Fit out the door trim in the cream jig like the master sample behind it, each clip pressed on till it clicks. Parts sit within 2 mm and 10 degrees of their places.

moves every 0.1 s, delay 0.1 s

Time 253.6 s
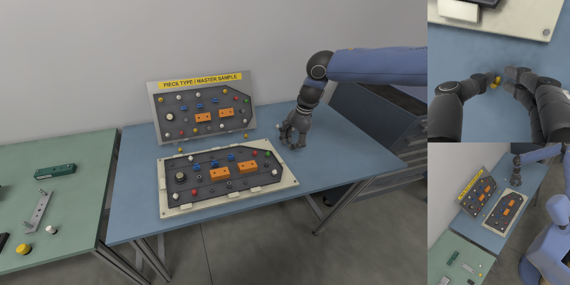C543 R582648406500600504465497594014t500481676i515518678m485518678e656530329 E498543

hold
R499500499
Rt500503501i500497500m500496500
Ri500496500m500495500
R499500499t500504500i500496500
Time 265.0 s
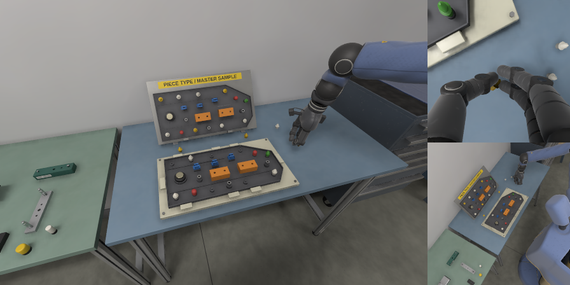C543 R585637402488598518527486595000t500488676i515506677m485511679e671531309 E498543

R503501507514500514500
R503504505514500515500
R503507502515500515500
R503509500515500515500
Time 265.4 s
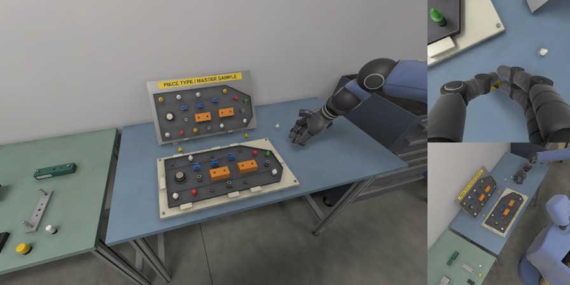C543 R586638406470589535531474591000t500488676i515506677m485511679e682543291 E498543

R502510498515500515500
R501511498515500515500
R501510498515500515500
R501508498515500515500
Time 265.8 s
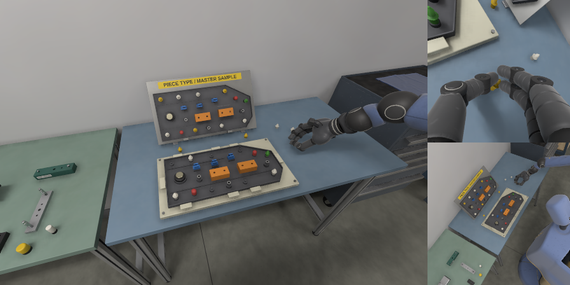C543 R586643406454573551537464585000t500488676i515506677m485511679e688553274 E498543

R501506497515500515500
R502505497516500515500
R502504498516500515500
R501503498515500514500
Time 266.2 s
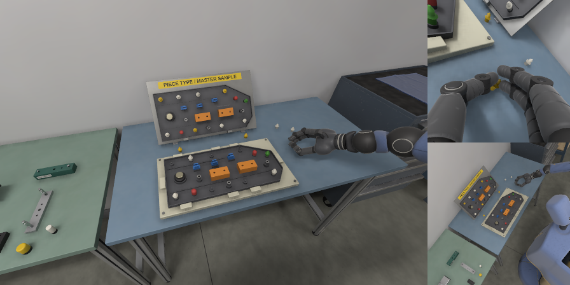C543 R586645406441550564546456577000t500488676i515506677m485511679e690559264 E498543

R501503498512500511500
R501502498509500508500
R500501498505500505500
R499500499t500503499m500495498
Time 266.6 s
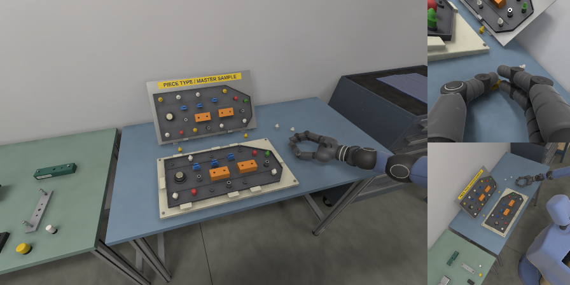C543 R586646406436533569552452571000t500488676i515506677m485511679e690561264 E498543

R499499499501500501500t500501500m500498500
Rt500499500i500501500m500501500
R499498499t500498500i500503500m500502500
Rt500496500i500504500m500503500
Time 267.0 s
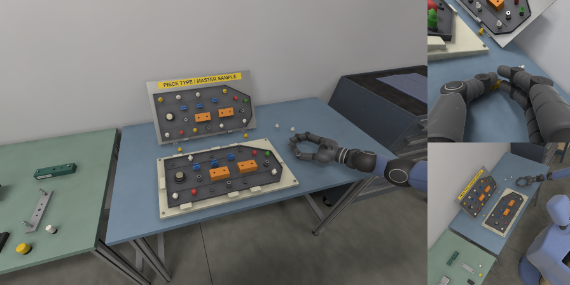C543 R586646406435531570553452570000t500487677i515507677m485512679e690561264 E498543

Rt500495500i500505500m500505500
R499497499t500495500i500508501m500505499
R499494499t500497500i500507501
R499492499
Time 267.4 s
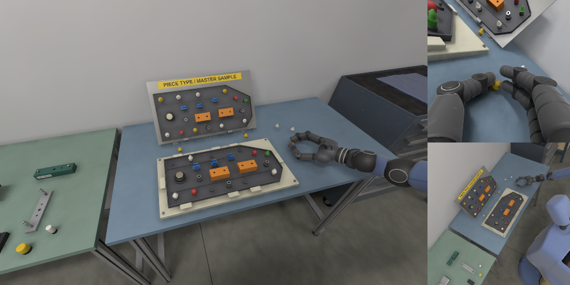C543 R586646406435531570553452570009t500482677i515512677m485516679e690561264 E498543

R499489499i500503501
R499486499
R499482499
R498481499
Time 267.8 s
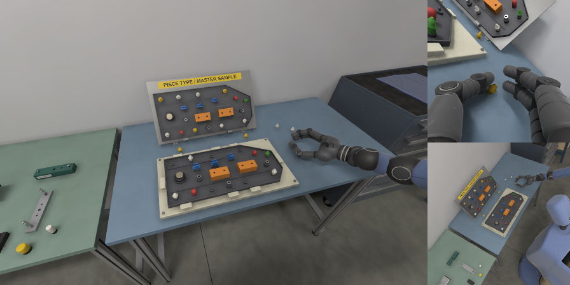C543 R586642406435531570553452570014t500481677i515517678m485518678e691561262 E498543

R499482499
R499486499
hold
hold
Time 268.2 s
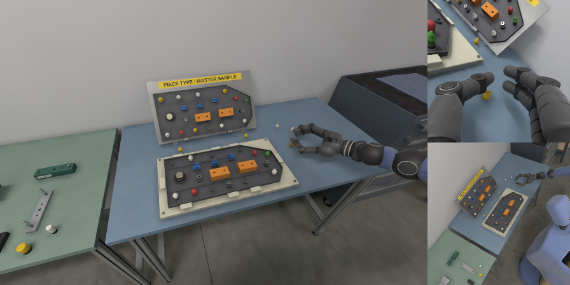C543 R586636406435531570553452570014t500481677i515517678m485518678e691560259 E498543

hold
R499497499500499496500
R499496499499498491500
R498494500498496486500
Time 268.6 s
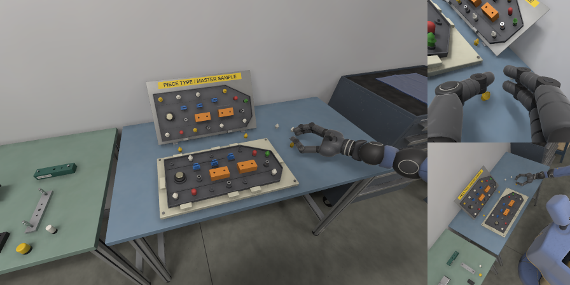C543 R586635406436532569551451570014t500481677i515517678m485518678e691560259 E498543

R498493500498495483500
R497493500497494481500e499491509
R498494500496493480500e498489514
R497495501496493481500
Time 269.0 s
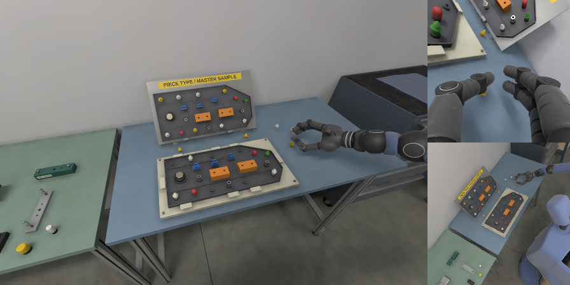C543 R586634406440548564535443575014t500481677i515517678m485518678e691558260 E498543

R497497501496493481500
R496498501496492482500
R497498501495491482500e492484530
R497501501494490482500
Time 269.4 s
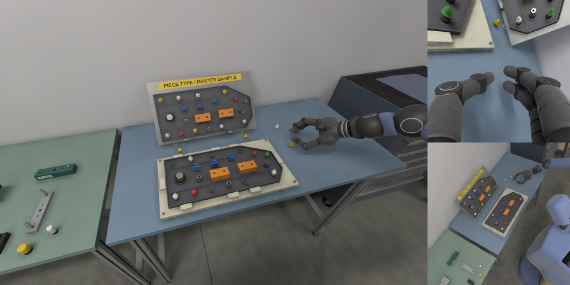C543 R585634406448565556511441580014t500481677i515517678m485518678e689554269 E498543

R497501501494490482500
R497504500494490483500
R498504500494489484500e486481536
R498505500494489484500
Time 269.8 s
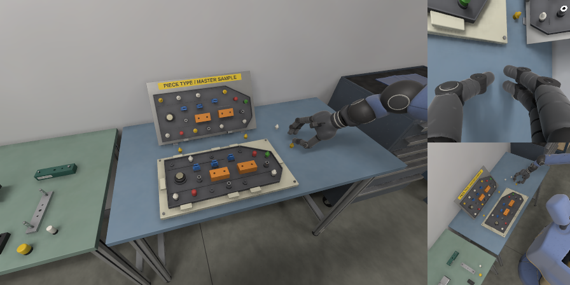C543 R585636406460581542482448584014t500481677i515518678m485518678e684546286 E498543

R497504501493489484500
R497504501492488484500
R497503501492488485500
R497503500492488486500
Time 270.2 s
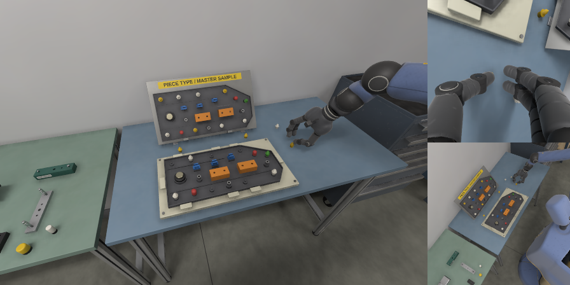C543 R585638406473592528458462583014t500481677i515518678m485518678e676537302 E498543

R497503500492487486500
R497502500491487486500e470478541
R497501501491488487500
R497500501492490490500
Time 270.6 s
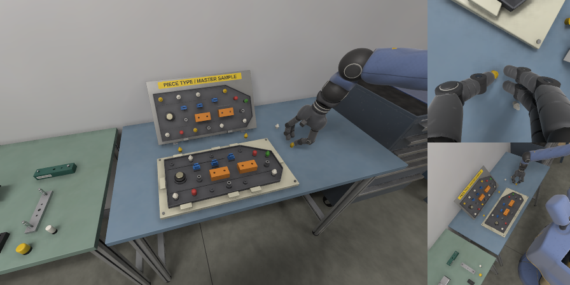C543 R585640406487598513438481576014t500481677i515518678m485518678e665528317 E498543

R498499500494493493500
R499499499497496496500
hold
hold
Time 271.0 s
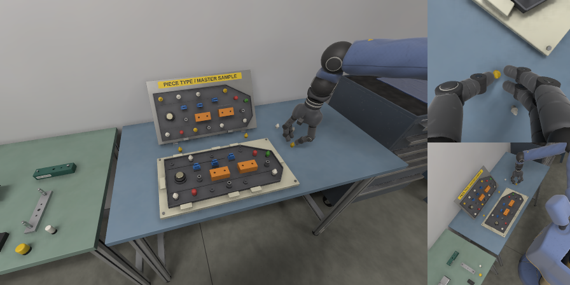C543 R585640406494600506430492571014t500481677i515518678m485518678e661525322 E498543

hold
hold
R499503499
R500508499
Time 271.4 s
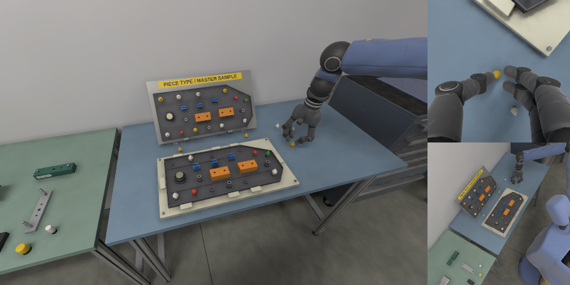C543 R585640406494600506430492571014t500481677i515518678m485518678e660526323 E498543

R500511499
R499512499t500504500i500495500m500496500
R499509499t500505500m500495500
R499505499t500505500i500494500m500495500
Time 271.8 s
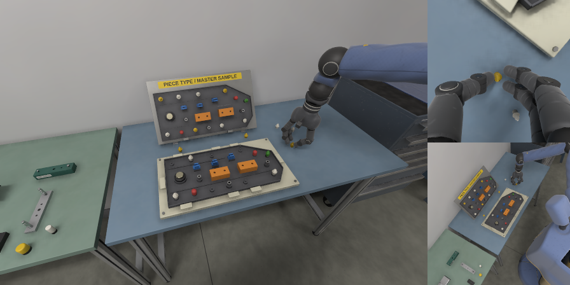C543 R586645406495600505430492571011t500483677i515516678m485516678e660528324 E498543

Rt500505500i500494500m500495500
R499499498t500505500i500494500m500495500
Rt500501499i500499499m500499499
R499499499t500503498i500499498m500497498
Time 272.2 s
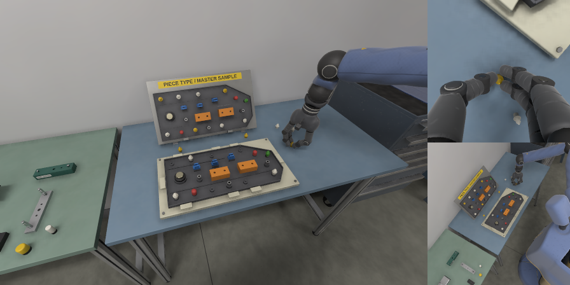C543 R586646406494600506430492571001t500487677i515509678m485513679e660528324 E498543

Rt500504498i500499499m500496498
Ri500498499
R499496499
R499492499m500495499e499496500
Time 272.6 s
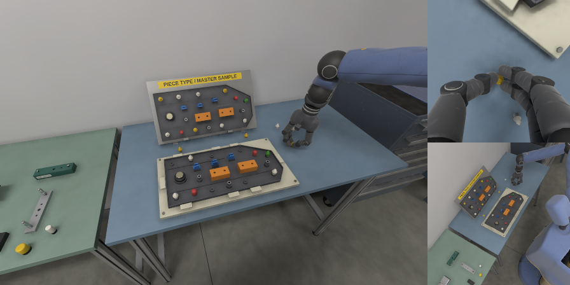C543 R586646406494600506430492571000t500488676i515508677m485513678e660528324 E498543

R499486499m500495498e500492498
R499481499
R499482498
R499486499
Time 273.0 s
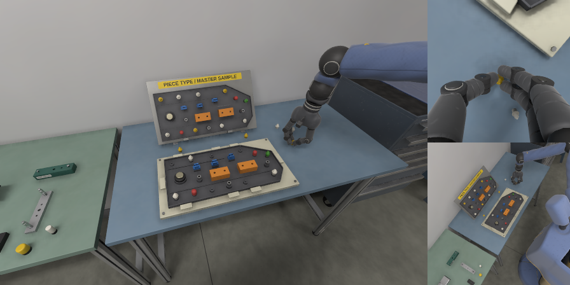C543 R586641406494600506430492571000t500488676i515507677m485513678e661525323 E498543

R499491500
hold
hold
hold
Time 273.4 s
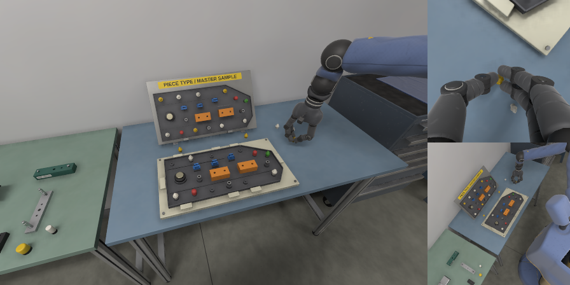C543 R586639406494600506430492571000t500488676i515507677m485513678e660525322 E498543

R498492498
R496485498
R489476496
R479473494
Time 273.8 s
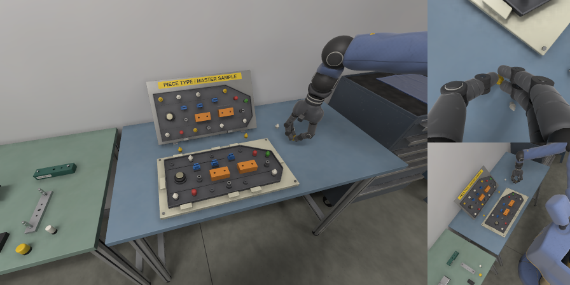C543 R584634406494600506430492571000t500488676i515507677m485513678e660523322 E498543

R467479492e487488511
R458489490499500500500e482490517
R451496488e478494522
R447498487e476496524
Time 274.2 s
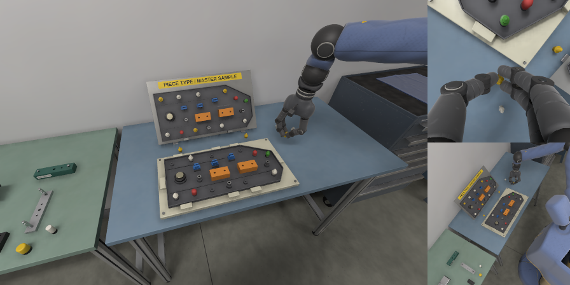C543 R568628402495600505430492571000t500488676i515507677m485513678e653518328 E498543

R444499486e473496526
R445498486e471497526
R445498486e471497525
R444498486e468498526
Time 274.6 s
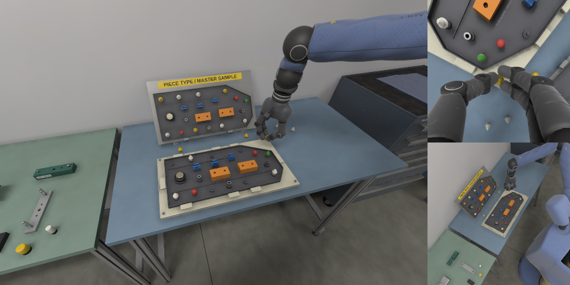C543 R545628397495600505430493571000t500488676i515507677m485513678e641515340 E498543

R445499486499500500500e467498526
R444499486e464498526
R444499487e462498525
R445498486e463499523
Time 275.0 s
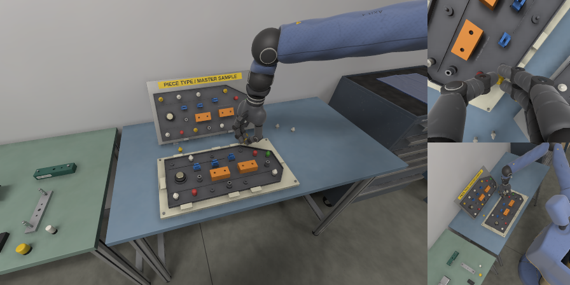C543 R523628392495600505430493571000t500488676i515507677m485513678e625513351 E498543

R445498486e462499522
R445499486e460499521
R445499486e458499520
R445499486e456501519
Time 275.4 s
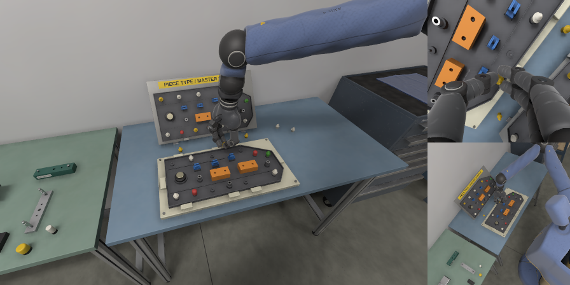C543 R500628386495600504430493571000t500488676i515507677m485513678e606511360 E498543

R445499487e455503518
R445499487e454502516
R445499486499500501500e453502514
R445499486e452502512
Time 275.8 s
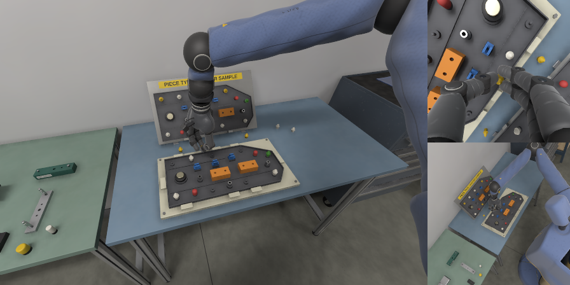C543 R477628381495600504430494571000t500488676i515507676m485513678e586511367 E498543

R449499487
R453499488
R461500490
R469502492e472504504
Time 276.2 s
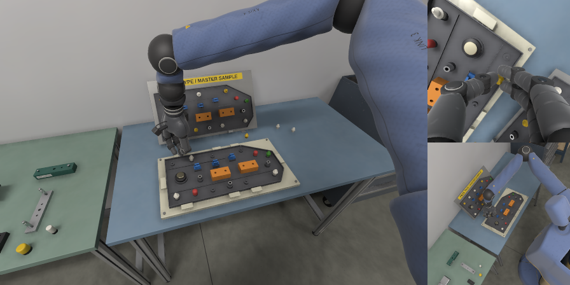C543 R459629376495600503430494571000t500488676i515507677m485513678e568512371 E498543

R479509495e481507504
R488516497e490513505
R495518498e495515505
R499514498e499511503
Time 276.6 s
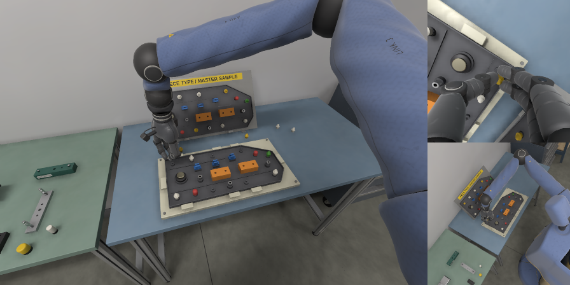C543 R453635375494600503430494571000t500488676i515507676m485513678e562516372 E498543

R499508499
R499504499
hold
hold
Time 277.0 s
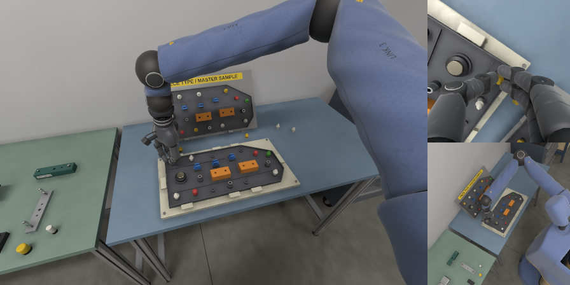C543 R453637375494600503430493571000t500488676i515507676m485513678e561517373 E498543

hold
R499501498
R499502498
R499503498
R499502499
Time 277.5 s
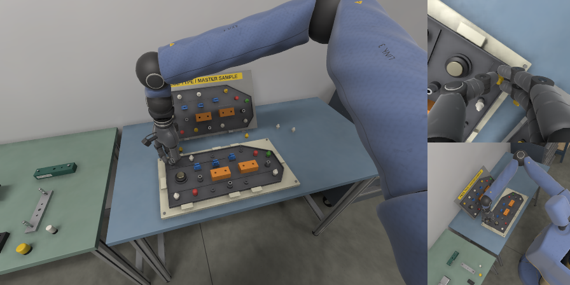C543 R453638375494600503430493571000t500488676i515507676m485513678e561518373 E498543

R499503499
R499503499
hold
hold
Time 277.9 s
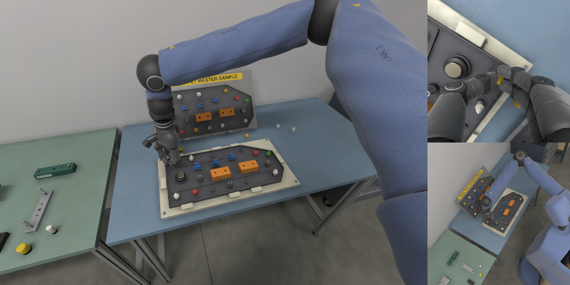C543 R453639375494600503430493571000t500488676i515507676m485513678e561519373 E498543

hold
R500502499
R500506499
R499507499
R499509499
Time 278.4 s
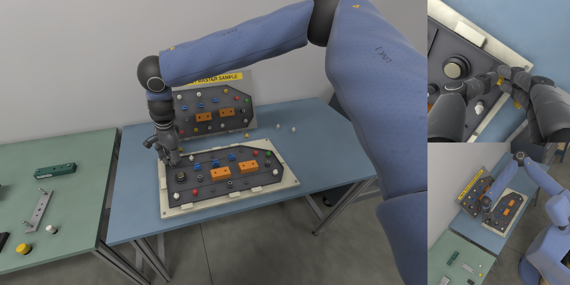C543 R453640375494600504430493571000t500489676i515507676m485513677e561519373 E498543

R499510499
R500511499
hold
hold
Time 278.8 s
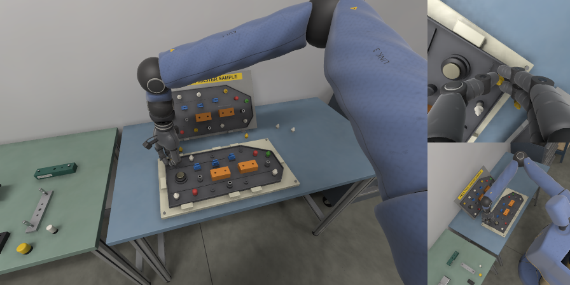C543 R452641375494600504430493571000t500489675i515507677m485513676e561520374 E498543

R500506499m500496500
R500502499t500499500i500503501m500499501
R499500499t500494501i500508501m500503501
R499499499t500490501i500512501m500507501
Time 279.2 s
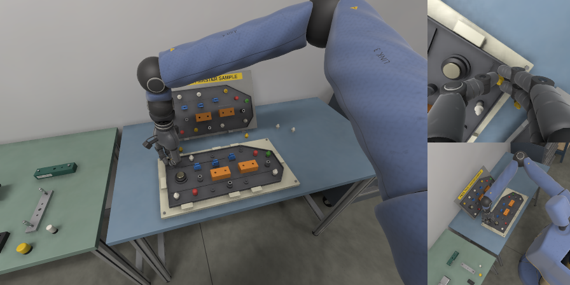C543 R453640375494600504430493571001t500487675i515510677m485513677e561520374 E498543

R500497498t500490501i500510501m500508501
R500492498t500493501m500507501
R499487498t500498500m500503500e501492498
R499485499i500501500m500501500e501489497
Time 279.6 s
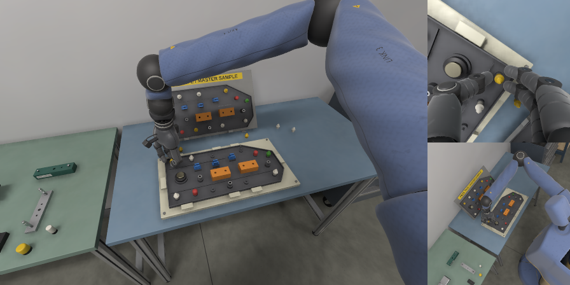C543 R453639375494600504430493571019t500478677i515519678m485520678e561519373 E498543

R499482501500498500500t500503499i500498499m500497499
R500481504500495500500t500502500i500499500m500497500
R502486512500493500500t500502500i500499500m500499500
R504494521500492500500t500504499i500497499m500498499
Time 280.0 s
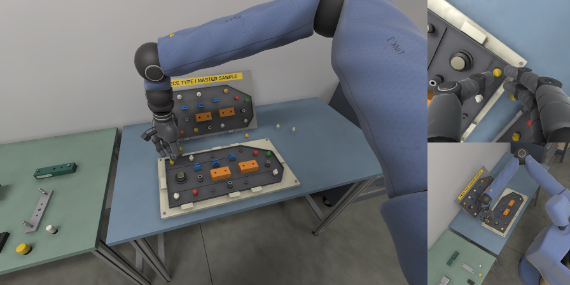C543 R453631377494600503426493567016t500480676i515518678m485519678e563513372 E498543

R506499531501491500500t500501500i500499500m500499500
R507500538501490500500t500503499i500498499m500498499e504498499
R508505538501490500500t500499501i500501501m500501501
R506510533501490500500m500501501
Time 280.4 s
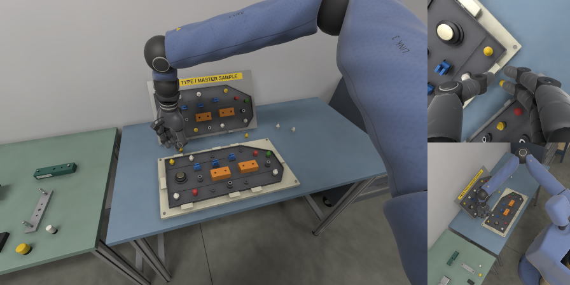C543 R456632390493600503419493558012t500482676i515517677m485517677e565513371 E498543

R504517522502491500500t500498501
R502520512502491500500
R500516504501492500500
R500509501501495500500
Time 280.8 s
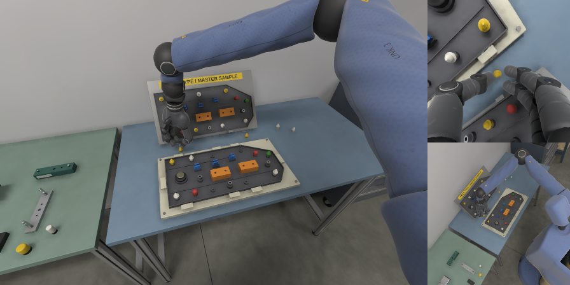C543 R458639398493600503412492546015t500481677i515518678m485519678e565516372 E498543

R500504499
hold
hold
hold
R498503499
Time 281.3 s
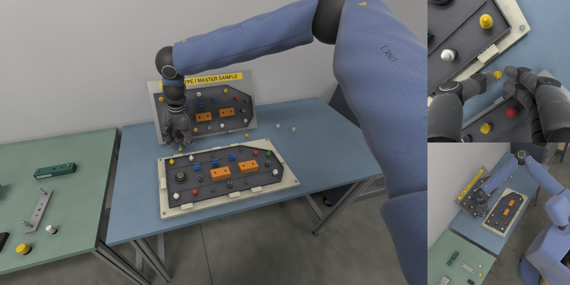C543 R458641399493600503410492543015t500481677i515518678m485519678e565518373 E498543

R498508499
R499511499
R499511499t500504500i500496500m500496500e497507502
R499509499t500505500i500495500m500495500
